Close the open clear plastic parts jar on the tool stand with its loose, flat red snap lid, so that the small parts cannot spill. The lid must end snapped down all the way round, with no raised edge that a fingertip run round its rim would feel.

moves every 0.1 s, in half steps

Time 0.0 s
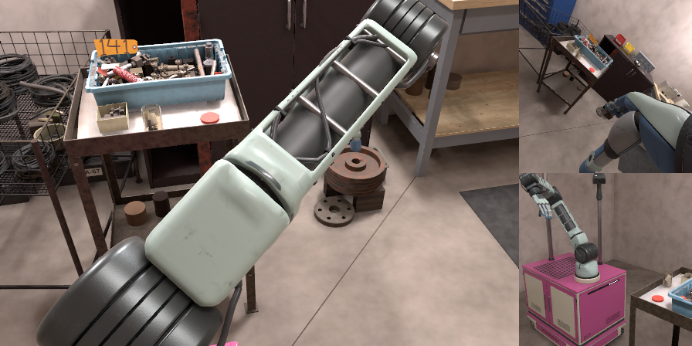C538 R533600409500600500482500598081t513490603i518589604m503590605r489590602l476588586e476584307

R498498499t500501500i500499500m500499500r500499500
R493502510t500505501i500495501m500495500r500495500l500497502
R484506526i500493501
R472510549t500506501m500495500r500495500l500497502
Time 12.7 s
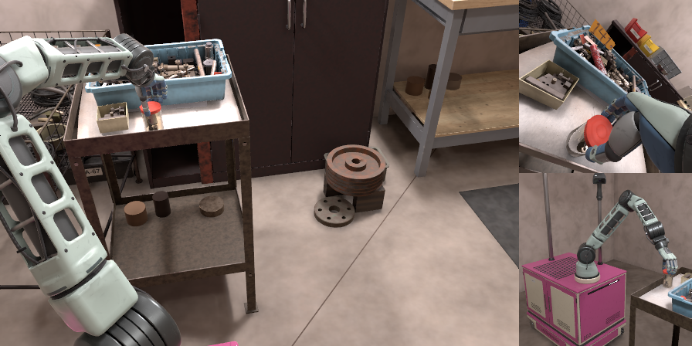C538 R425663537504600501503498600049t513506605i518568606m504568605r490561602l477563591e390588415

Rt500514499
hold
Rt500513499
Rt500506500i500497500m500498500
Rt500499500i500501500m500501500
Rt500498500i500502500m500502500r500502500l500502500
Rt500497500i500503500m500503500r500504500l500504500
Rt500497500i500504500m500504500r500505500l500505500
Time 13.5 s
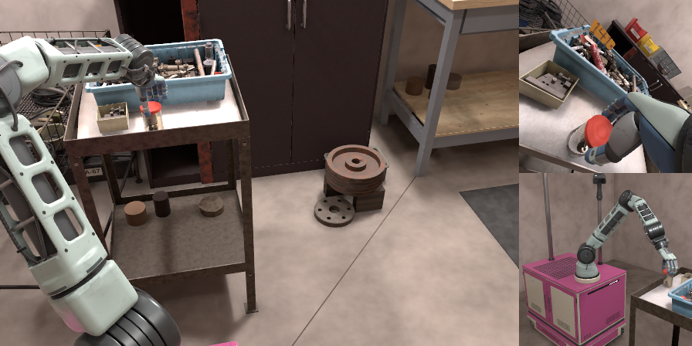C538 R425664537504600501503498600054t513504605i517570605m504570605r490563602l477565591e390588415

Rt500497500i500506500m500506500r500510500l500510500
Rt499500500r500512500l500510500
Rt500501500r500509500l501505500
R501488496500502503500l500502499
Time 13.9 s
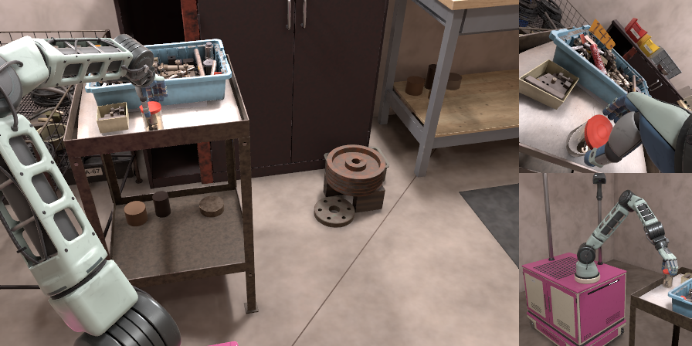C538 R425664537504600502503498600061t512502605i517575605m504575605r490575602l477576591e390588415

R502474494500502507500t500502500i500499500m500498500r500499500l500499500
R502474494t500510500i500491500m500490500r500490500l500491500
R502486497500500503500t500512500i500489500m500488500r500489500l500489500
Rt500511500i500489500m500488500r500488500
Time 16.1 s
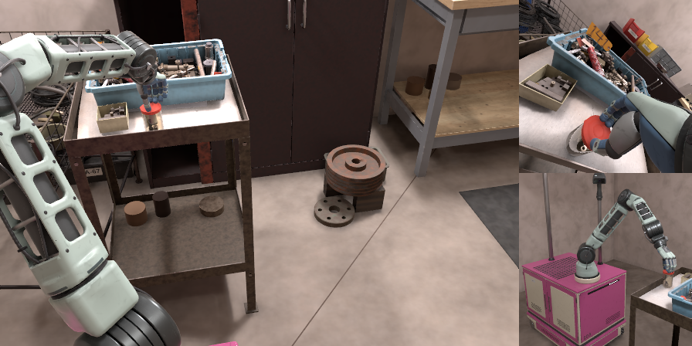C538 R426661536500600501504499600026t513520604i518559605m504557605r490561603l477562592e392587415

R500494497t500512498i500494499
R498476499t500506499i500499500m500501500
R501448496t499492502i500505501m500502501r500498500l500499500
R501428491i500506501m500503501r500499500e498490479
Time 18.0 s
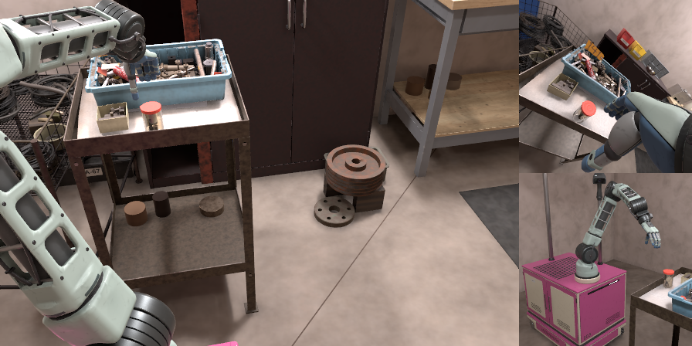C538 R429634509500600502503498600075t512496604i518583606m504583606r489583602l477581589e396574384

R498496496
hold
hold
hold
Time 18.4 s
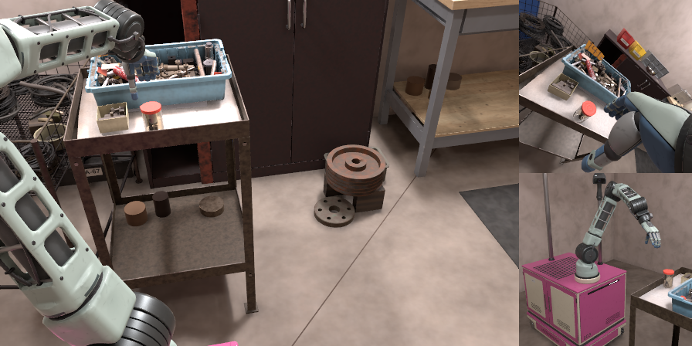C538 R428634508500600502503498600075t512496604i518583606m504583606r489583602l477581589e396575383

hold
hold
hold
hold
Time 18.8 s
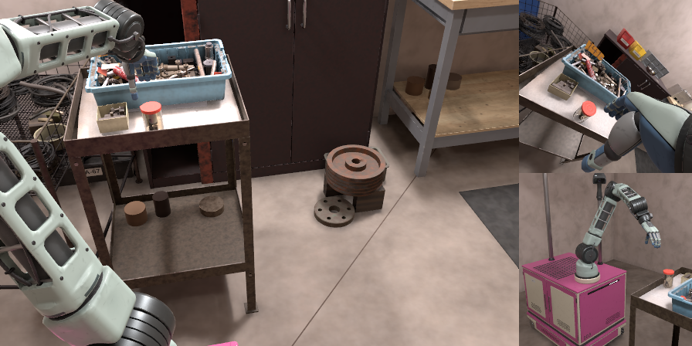C538 R428634508500600502503498600075t512496604i518583606m504583606r489583602l477581589e396575383

hold
hold
hold
hold
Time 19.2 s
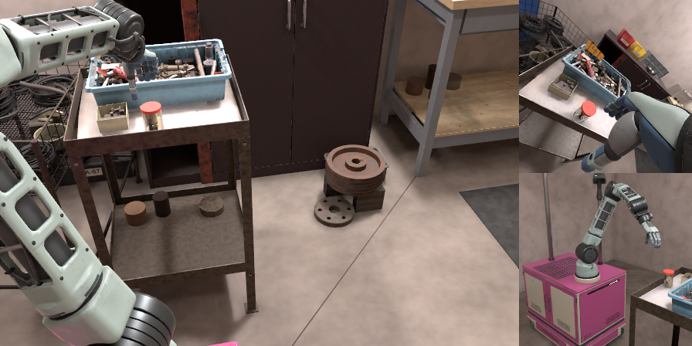C538 R428634508500600502503498600075t512496604i518583606m504583606r489583602l477581589e396575383

done
